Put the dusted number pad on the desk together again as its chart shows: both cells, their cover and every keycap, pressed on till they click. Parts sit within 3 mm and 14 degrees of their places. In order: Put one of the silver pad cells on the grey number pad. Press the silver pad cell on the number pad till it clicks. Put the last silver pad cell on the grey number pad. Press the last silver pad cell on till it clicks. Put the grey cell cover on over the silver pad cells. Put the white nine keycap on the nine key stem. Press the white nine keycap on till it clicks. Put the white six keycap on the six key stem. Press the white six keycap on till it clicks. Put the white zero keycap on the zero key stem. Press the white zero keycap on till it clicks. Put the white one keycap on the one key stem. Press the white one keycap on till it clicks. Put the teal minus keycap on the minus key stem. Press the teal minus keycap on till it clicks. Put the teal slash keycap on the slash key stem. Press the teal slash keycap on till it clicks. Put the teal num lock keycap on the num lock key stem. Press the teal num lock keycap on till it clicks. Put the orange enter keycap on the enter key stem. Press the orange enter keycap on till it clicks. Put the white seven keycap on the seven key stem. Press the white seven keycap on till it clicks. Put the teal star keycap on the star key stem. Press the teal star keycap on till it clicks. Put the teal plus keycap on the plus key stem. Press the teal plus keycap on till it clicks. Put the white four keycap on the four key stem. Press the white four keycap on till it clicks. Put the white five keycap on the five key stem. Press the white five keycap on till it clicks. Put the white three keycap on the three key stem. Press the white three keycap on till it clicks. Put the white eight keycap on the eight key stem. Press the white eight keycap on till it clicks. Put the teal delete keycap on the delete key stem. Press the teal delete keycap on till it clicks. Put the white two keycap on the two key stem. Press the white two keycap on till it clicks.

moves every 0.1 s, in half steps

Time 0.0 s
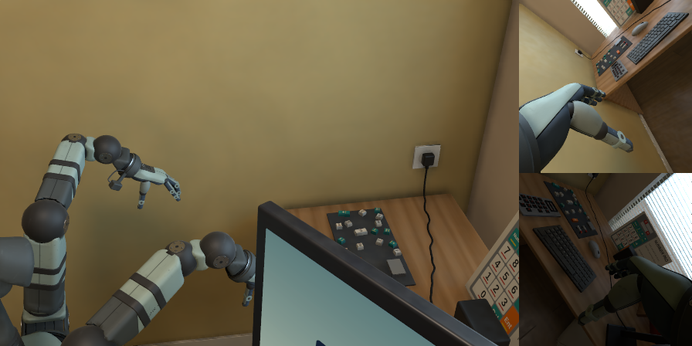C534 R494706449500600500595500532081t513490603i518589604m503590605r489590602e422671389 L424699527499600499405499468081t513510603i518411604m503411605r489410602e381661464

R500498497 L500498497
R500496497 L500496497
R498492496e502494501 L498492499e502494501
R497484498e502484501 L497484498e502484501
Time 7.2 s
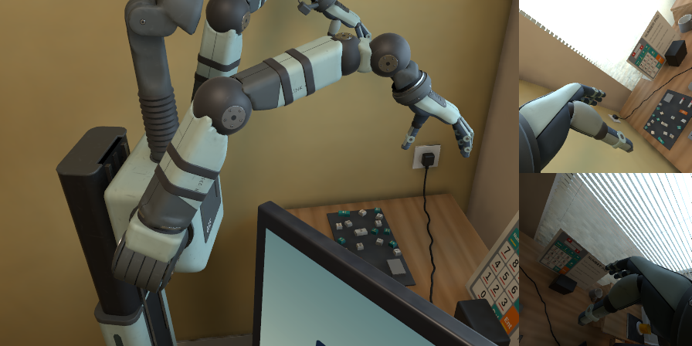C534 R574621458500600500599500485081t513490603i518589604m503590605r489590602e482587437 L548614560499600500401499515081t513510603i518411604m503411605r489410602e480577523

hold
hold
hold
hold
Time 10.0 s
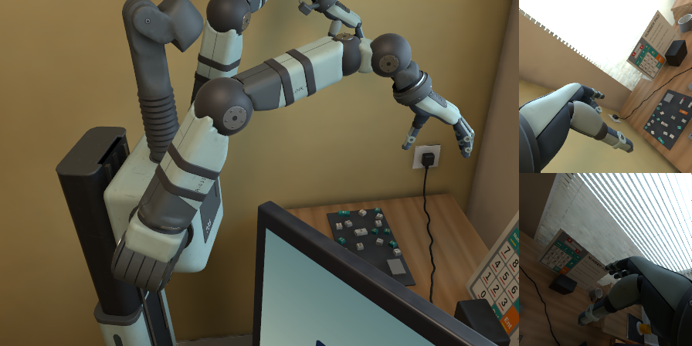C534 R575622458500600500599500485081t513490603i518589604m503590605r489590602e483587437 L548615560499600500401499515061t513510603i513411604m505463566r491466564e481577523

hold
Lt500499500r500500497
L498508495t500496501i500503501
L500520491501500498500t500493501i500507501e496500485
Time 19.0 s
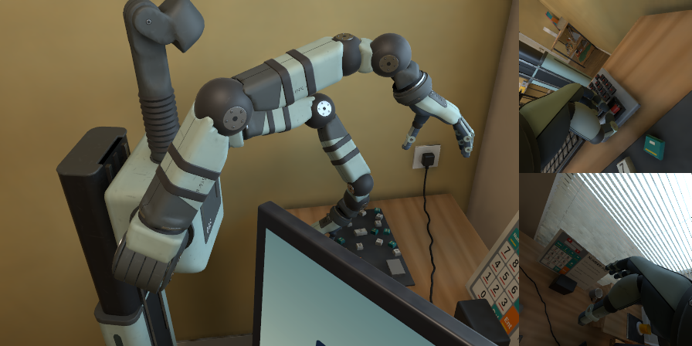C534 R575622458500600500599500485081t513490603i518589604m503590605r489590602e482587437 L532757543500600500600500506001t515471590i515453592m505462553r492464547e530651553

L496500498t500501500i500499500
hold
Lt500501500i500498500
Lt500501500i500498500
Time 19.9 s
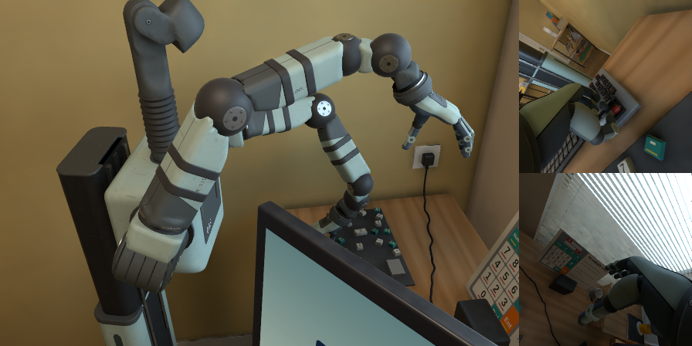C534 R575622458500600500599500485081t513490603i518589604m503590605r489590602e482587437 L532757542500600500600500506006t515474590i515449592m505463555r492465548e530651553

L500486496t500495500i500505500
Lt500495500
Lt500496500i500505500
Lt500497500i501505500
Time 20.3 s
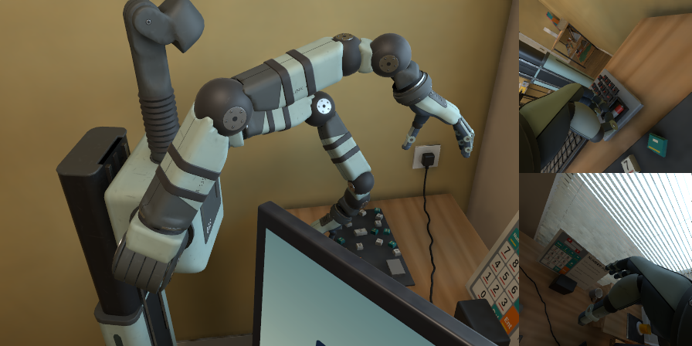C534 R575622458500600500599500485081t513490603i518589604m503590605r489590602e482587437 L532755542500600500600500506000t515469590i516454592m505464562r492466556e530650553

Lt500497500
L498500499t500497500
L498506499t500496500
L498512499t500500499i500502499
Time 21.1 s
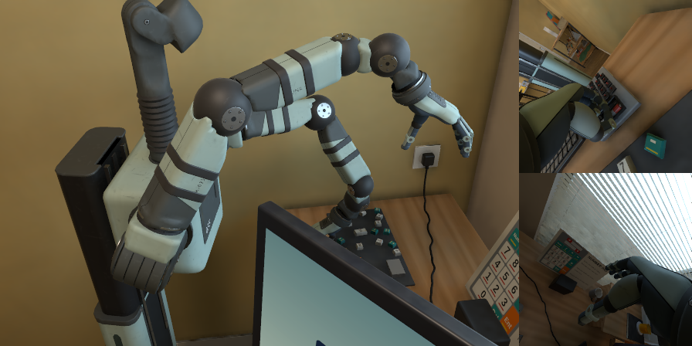C534 R574621458500600500599500485081t513490603i518589604m503590605r489590602e482587437 L532758542500600500600500506000t515466589i518457591m505463560r492466554e530652552

Lm500500497r500500498
Li498505498r500500498
L499508502m500500497r500500498
L498496504r500500498
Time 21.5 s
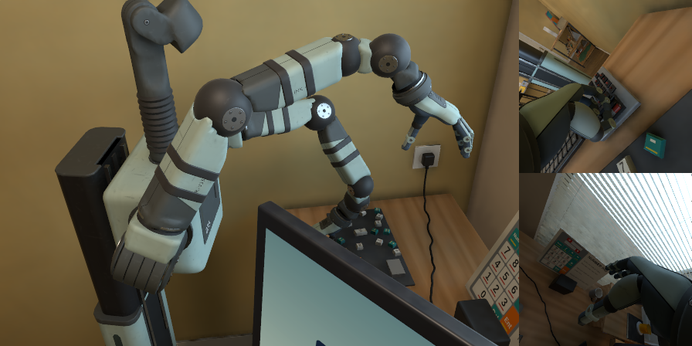C534 R574622458500600500599500485081t513490603i518589604m503590605r489590602e483587437 L532758542500600500600500506000t515466588i519458590m505463557r492466551e530652552

L496484503m500500498r500500498
L495476502m500500498r500499498
L494472499500502500500i499505497m500500498
L498474495500510500500t501499499i499501498m500500501r500500501
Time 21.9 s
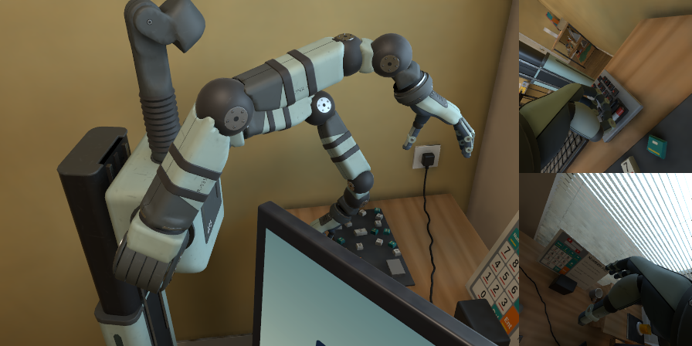C534 R575622458500600500599500485081t513490603i518589604m503590605r489590602e482587437 L532754543500600500600500506000t514466589i518459591m505463554r492466549e529649554

L502480492500522500500t500506501i497493500m500500505r500501504
L508486484500540500500t500511502i497487501m500501506r500500506
L513488477500558500500t500511502i498487501m500500505r500500505
L518492471501576498500t500507500i498492500m500500504
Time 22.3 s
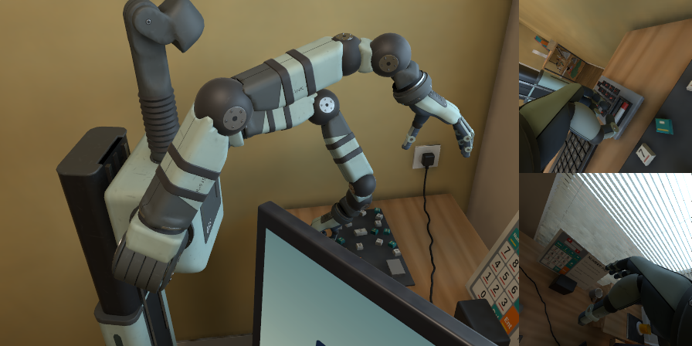C534 R575622458500600500599500485081t513490603i518589604m503590605r489590602e482587437 L534751540500600500598500479007t514475591i515447591m505464560r492466554e532645546

L520496467501588498500i499497500
L519498465503594499500
L519498465503596499500
L521498466503596499500
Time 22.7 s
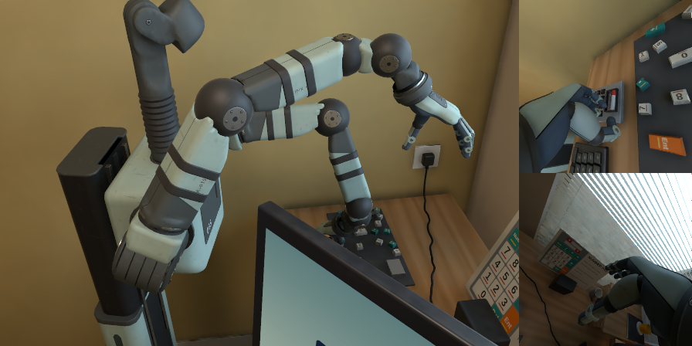C534 R575622458500600500599500485081t513490603i518589604m503590605r489590602e482587437 L539751534500600500564500423011t514478590i514444591m505464562r492466555e535642525

L521498466500596500500
L521498466500596500500
L521498466501596498500
L519498465501596498500
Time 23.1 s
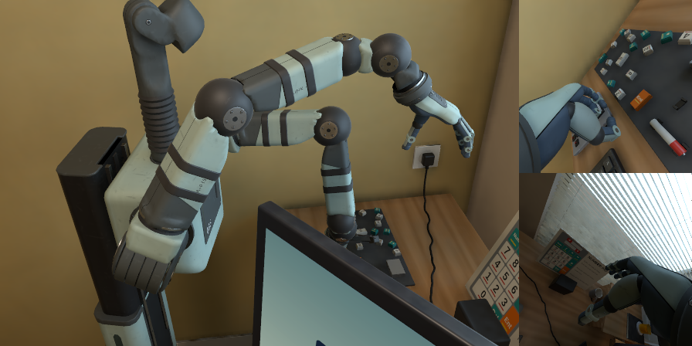C534 R575622458500600500599500485081t513490603i518589604m503590605r489590602e482587437 L544751527500600500499500400011t514478590i514444591m505464562r492466555e533639510

L519498465501596498500
L521498466501596498500
L522498468501596498500
L522500468501596498500
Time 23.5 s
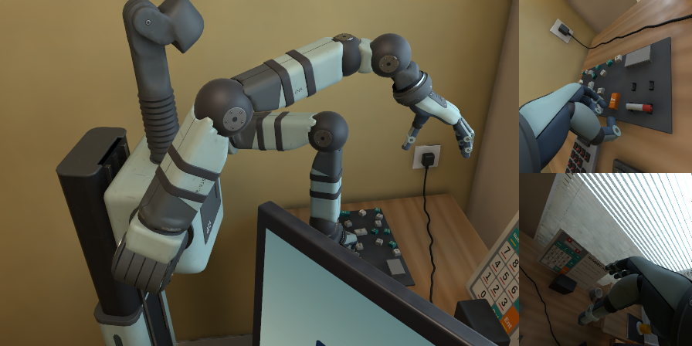C534 R575622458500600500599500485081t513490603i518589604m503590605r489590602e482587437 L549751520500600500435500424011t514478590i514444591m505464562r492466555e530637501

L520504467501592498500
L518508471501582498500
L515510478499568497500
L511512486498550499500
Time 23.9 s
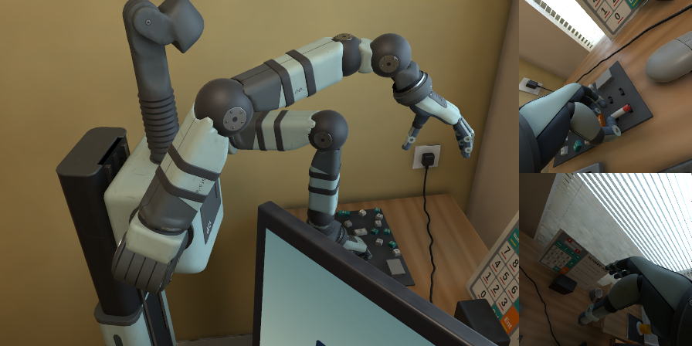C534 R575622458500600500599500485081t513490603i518589604m503590605r489590602e482587437 L553753515500600500403500474011t514478590i514444591m505464562r492466555e531637502

L507510490500532500500
L501506494500516500500
hold
hold
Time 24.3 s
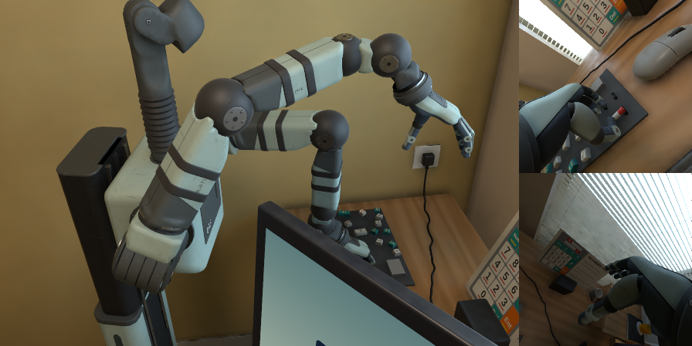C534 R575622458500600500599500485081t513490603i518589604m503590605r489590602e482587437 L554754513500600500401500489011t514478590i514444591m505464562r492466555e531638504

hold
L500510500500502500500t500499500i500502500
L500520500500504500500t500495500i500504500
L500522500t500498499i500502499m500499500
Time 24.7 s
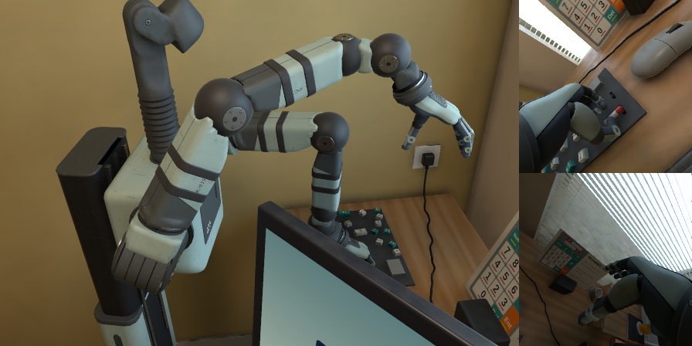C534 R575622458500600500599500485081t513490603i518589604m503590605r489590602e482587437 L554757513500600500400500491009t514476590i515446592m505464562r492466555e532640504

L498520499t500500501i500501500
L498514499t500498500i500502500
L498508499t500499500i500502500
L498502499t501500500i500501500
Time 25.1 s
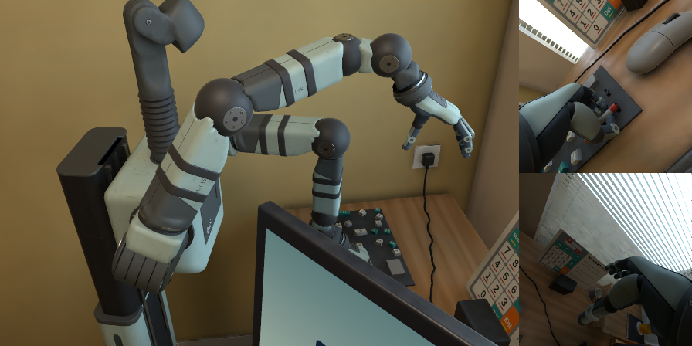C534 R575622458500600500599500485081t513490603i518589604m503590605r489590602e482587437 L554760513500600500400500491007t514474590i515447591m505463562r492466555e532643504

L498500499t500498500i500503500
Lt500496500i500505500
Li501505500
Lt500497500i501505500
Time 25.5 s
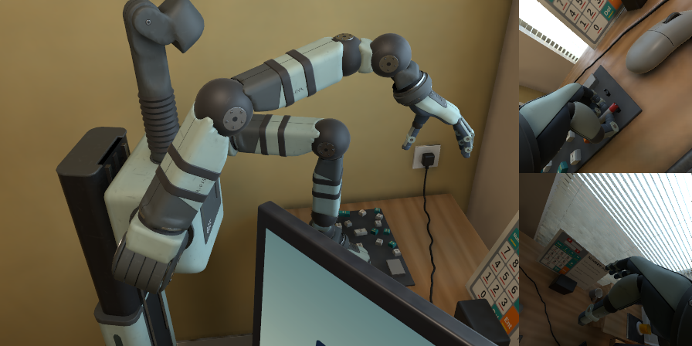C534 R575622458500600500599500485081t513490603i518589604m503590605r489590602e482587437 L554760513500600500400500491002t514471590i515451592m505463562r492466555e532643504

Lt500497500i500499500
Lt500501500i500501499
Lt500499499i500504498m500500499
Lt501497498i501506497m500500497r500500498
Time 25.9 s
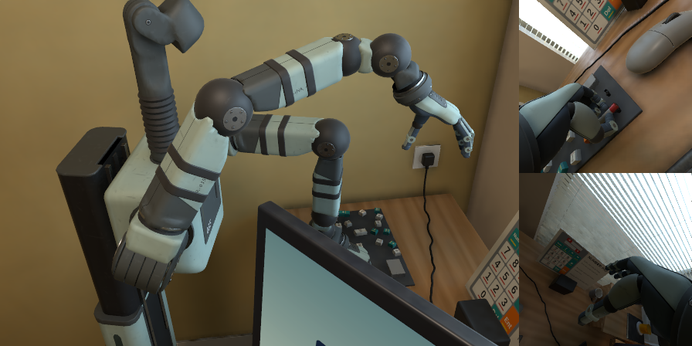C534 R575622458500600500599500485081t513490603i518589604m503590605r489590602e482587437 L554760513500600500400500491001t514471590i515452592m505463562r492466555e532643504

L498498499t501495497i501507496
L498488499m500500497r500500497
L496476500t501494497m500500497
L489468510i501507497r500500498
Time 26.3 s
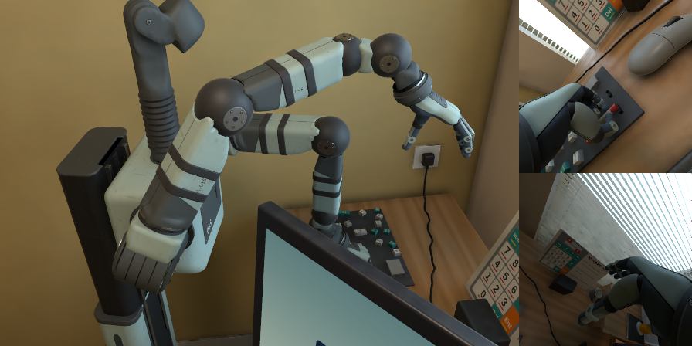C534 R575622458500600500599500485081t513490603i518589604m503590605r489590602e482587437 L554758513500600500400500491001t515471590i515453591m505463558r492466552e532641504

L480466524m500500497r500500498
L468468544r500500498
L453476562
L437488581m500500498r500499498
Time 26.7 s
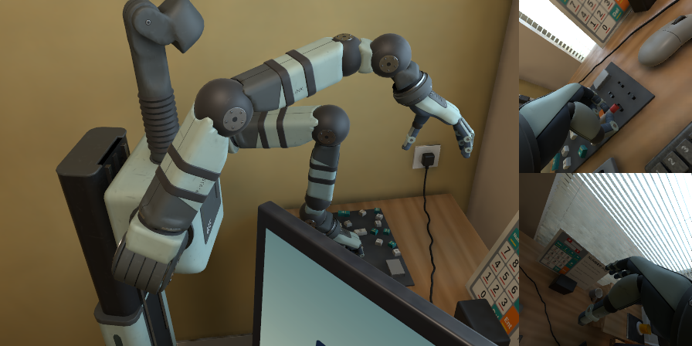C534 R575622458500600500599500485081t513490603i518589604m503590605r489590602e482587437 L548752521500600500400500491001t515471591i515453592m505463555r492466550e532636508

L427498592
L430506586500498500500
L442506574m500499499r500499498e510566536
Re504500500 L458506551e508556539
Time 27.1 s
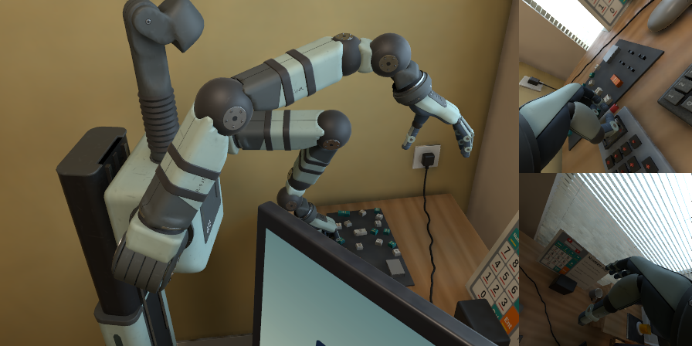C534 R575622458500600500599500485081t513490603i518589604m503590605r489590602e482587437 L533753539500600500401500490001t515471591i515453592m505463554r492465548e535646516

L474504532501500498500e504544533
L487504514
L494498504500500500500
hold
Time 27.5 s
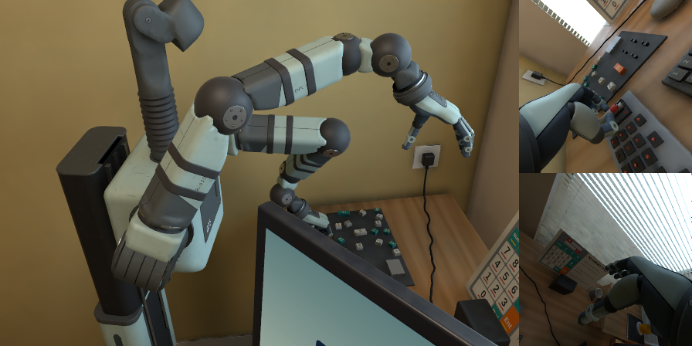C534 R575622458500600500599500485081t513490603i518589604m503590605r489590602e482587437 L530753543500600500401500490002t515471591i515453592m505462553r492464547e535652520

hold
hold
hold
L496508498500506500500
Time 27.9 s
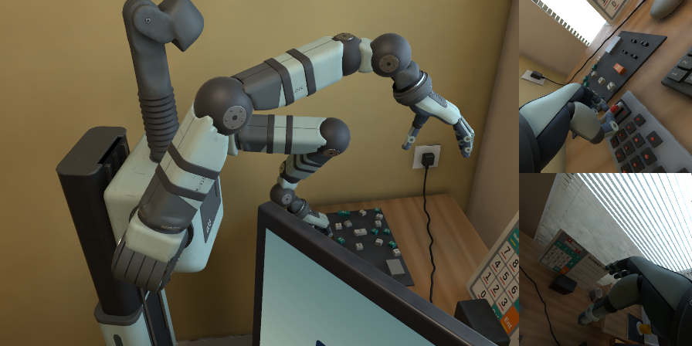C534 R575622458500600500599500485081t513490603i518589604m503590605r489590602e482587437 L530753543500600500401500490002t515471591i515453592m505462553r492464547e535652520

L495516497500512500500
L495516497500510500500
L496512498
L498508499
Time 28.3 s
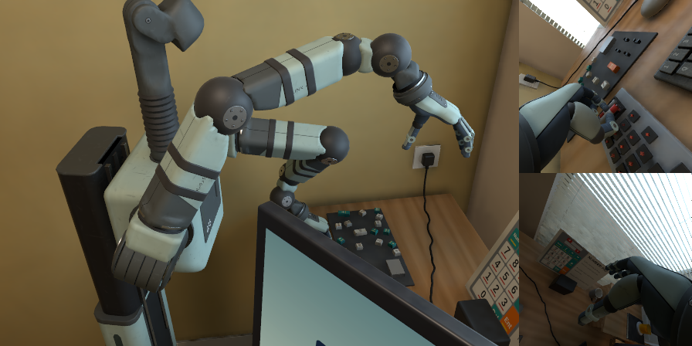C534 R575622458500600500599500485081t513490603i518589604m503590605r489590602e482587437 L530757543500600500400500496002t515471591i515453592m505462553r492464547e535657520

L498504499t500495497i501505497
Lt500498499i500502499
L496500500t500501500i500499500
hold
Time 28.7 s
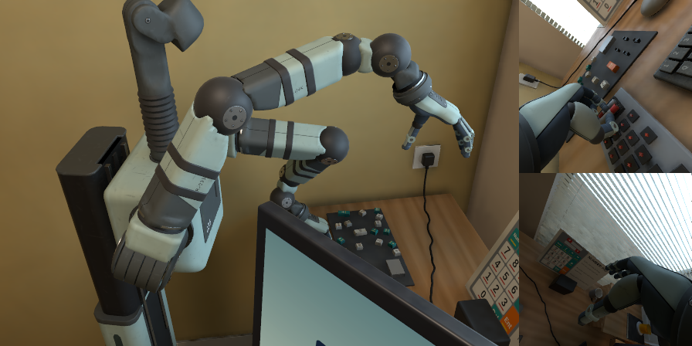C534 R575622458500600500599500485081t513490603i518589604m503590605r489590602e482587437 L530758543500600500400500495002t515472591i515453591m505462553r492464547e535657520

Lt500501500i500498500
Lt500502500
Li499498501
L497490501t500501500i499497501
L496482503t500497500i500500501m500501509r500502509
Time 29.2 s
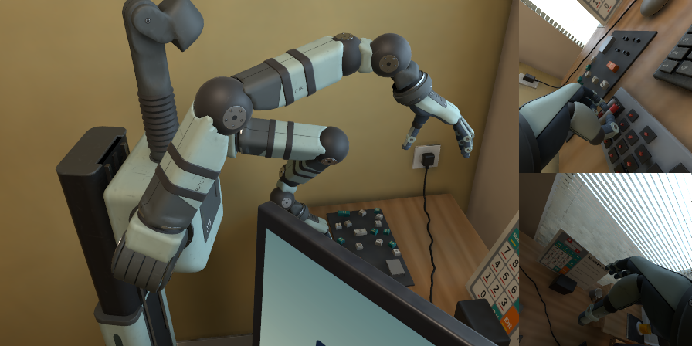C534 R575622458500600500599500485081t513490603i518589604m503590605r489590602e482587437 L530757543500600500400500496005t515474591i515451592m505462553r492464547e535657520

L496486503t500494500i501505500
Lt500494500m500501507
Lt500495500i501505500
Lt500496500i500503500
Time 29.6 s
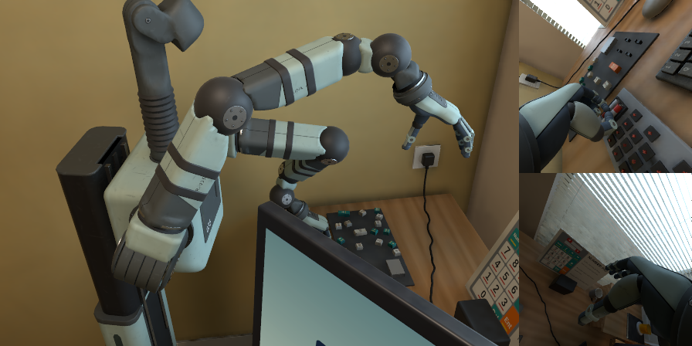C534 R575622458500600500599500485081t513490603i518589604m503590605r489590602e482587437 L530756543500600500400500496000t515468591i516456592m505464562r492466556e535657520

L498504499t500497500
L498510499i500501499
L496516500t500498498i500504497m500500499r500500499
L496520500t501497498i501506497m500500498r500500498
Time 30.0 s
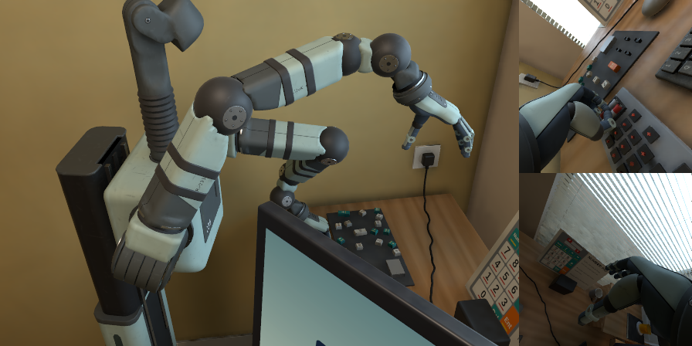C534 R575622458500600500599500485081t513490603i518589604m503590605r489590602e482587437 L530757543500600500400500495000t514465590i516456592m505464562r492466556e535658521

Lm500500497r500500497
L494510499m500500497
Li501505498m500500497r500500498
Lr500500498
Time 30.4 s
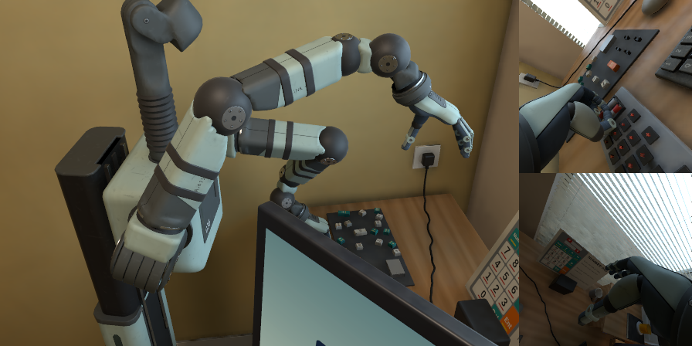C534 R574622458500600500599500485081t513490603i518589604m503590605r489590602e483587437 L530758543501600500400501495000t515466589i516457591m506464558r492466553e535658521

hold
L493498497
L494484495m500500499r500499499
L495476496
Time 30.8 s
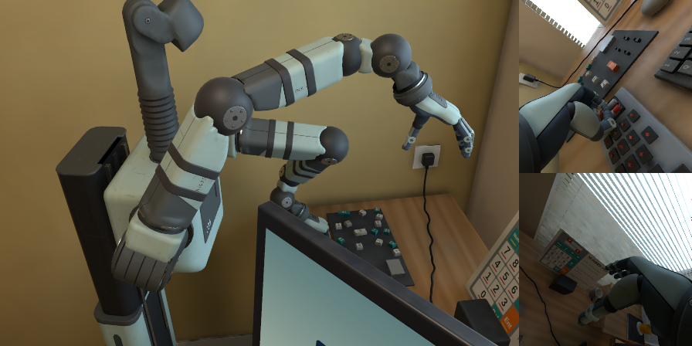C534 R575622458500600500599500485081t513490603i518589604m503590605r489590602e483587437 L530757543500600500400500495000t515466590i516457592m506464557r492466551e535657520

L499472497
L508476493t500503500i500497499m500500501r500500501e499474484
L523480484500496500500t499513502i498485501m500500504r500501503e500452467
Re505504503 L549486472500494500500t498520502i497478500m500500505r500501505e495432455
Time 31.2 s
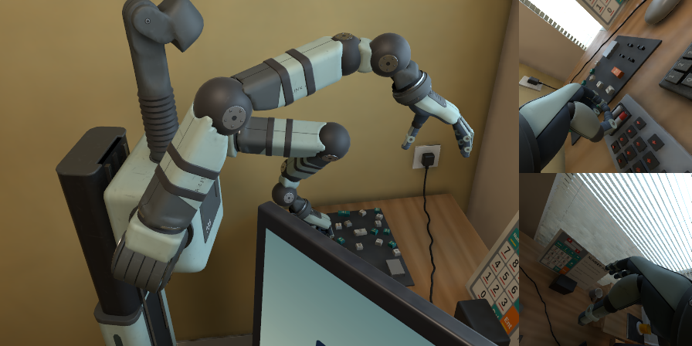C534 R574621458500600500599500485081t513490603i518589604m503590605r489590602e482587437 L532753541500600500400500495000t515470590i516453591m506464558r492466552e535651516

L571488463500492500500t498517501i497480500m500500504e490424455
L596488453t499511500e487430463
L612492443500494500500t500506499e486452464
L622496439t500503499
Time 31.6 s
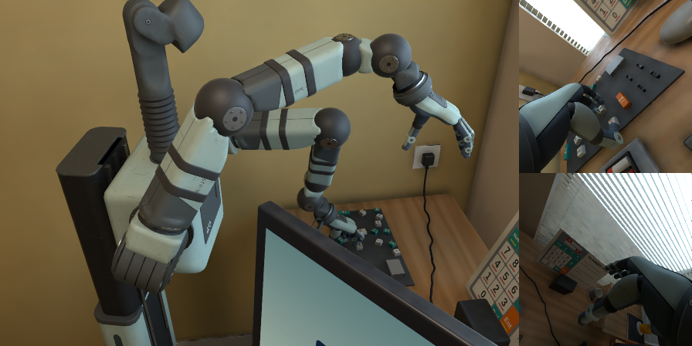C534 R575622458500600500599500485081t513490603i518589604m503590605r489590602e482587437 L551751532500600499400499490027t513487591i513433592m506464562r492466555e533638508

L622502439
L608506445
L590508452
L563508466501500498500
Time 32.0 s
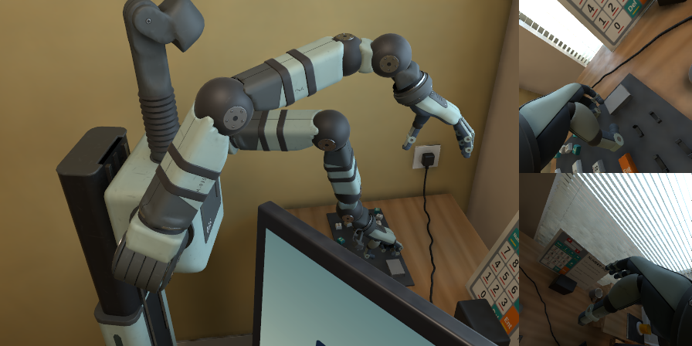C534 R575622458500600500599500485081t513490603i518589604m503590605r489590602e482587437 L575753522499600500401499489028t513489591i513433592m506464562r492466555e532639505

L540508477
L519506489
hold
hold
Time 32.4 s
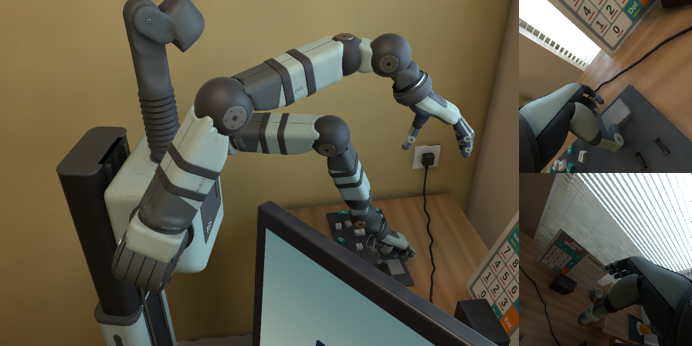C534 R575622458500600500599500485081t513490603i518589604m503590605r489590602e482587437 L581754519500600500401500489028t513489591i513433592m506464562r492466555e532641505

hold
L503508499500502500500
L506518501500504500500
L504524502
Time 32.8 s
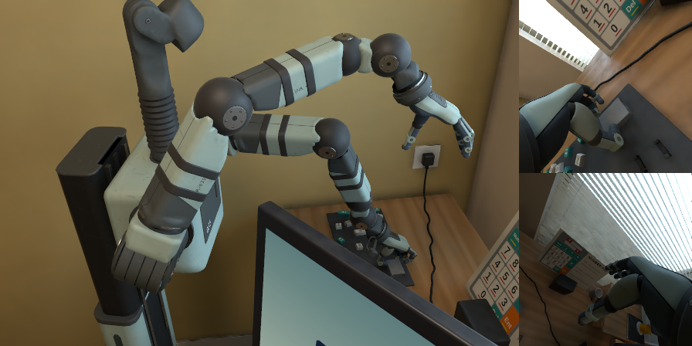C534 R575622458500600500599500485081t513490603i518589604m503590605r489590602e482587437 L582757519500600500400500491028t513489591i513433592m506464562r492466555e532644505

L500520500
L498514499
L498508499t500498500i500502500
Lt501495500i501505500
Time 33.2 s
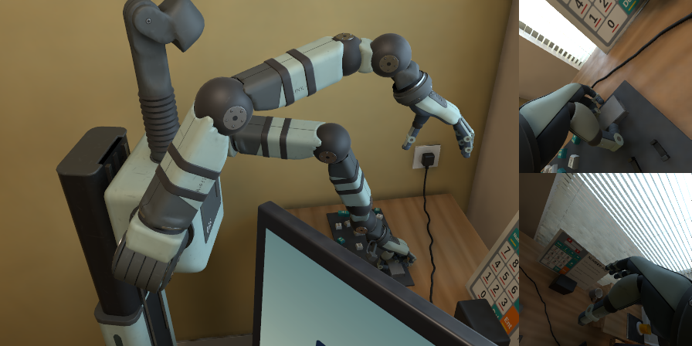C534 R575622458500600500599500485081t513490603i518589604m503590605r489590602e482587437 L582760519500600500400500491027t513488591i513434592m506464562r492466555e533647506

hold
Li501505500
Lt500498500i500505500
Lt499500500i500503499
Lt500493498i501508497m500500498r500500498
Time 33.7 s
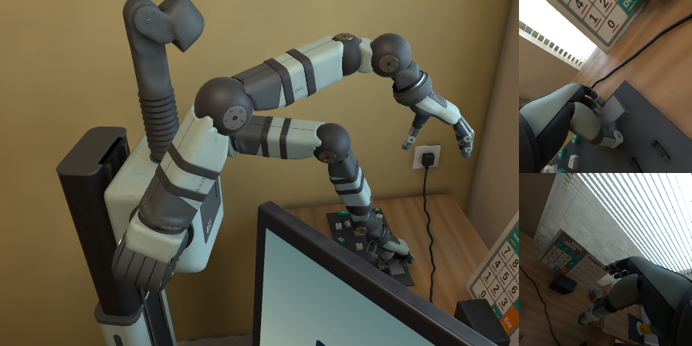C534 R575622458500600500599500485081t513490603i518589604m503590605r489590602e482587437 L582760519500600500400500491021t513485591i514439592m506464562r492466555e533647506

Lt501487496i502513494m500500497
L498498499t501488497i502511496r500500497
L498488499t502485496i503514495m500500497
L496476500i503515494r500500498
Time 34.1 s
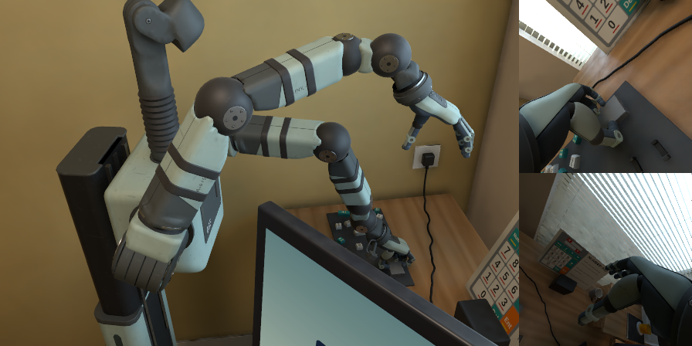C534 R575622458500600500599500485081t513490603i518589604m503590605r489590602e482587437 L582759519500600500400500491020t514484591i515440591m506464558r492466552e533647506

L485466504t501484495i502516494m500500497r500500498
L470462512t501483494r500500498
L448462526
L424468539t502482493i503516492m500500498r500500498e495466497
